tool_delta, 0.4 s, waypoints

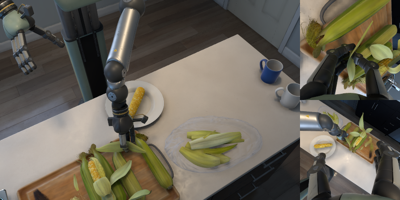R -329 602 632, 56 72 -40, -39 -19 -90, 126, tips 0 -75 145, 23 74 147, 0 74 147, -23 74 147. L -100 979 513, 10 89 -45, -11 -44 -89, 0, tips 0 9 146, 23 4 145, 0 -7 148, -23 3 144. Camera 1063, -1 80 60, 100 1 0

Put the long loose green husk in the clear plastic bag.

R500500500500500500500 L513531435t500485493i500502499m500512495r500502499
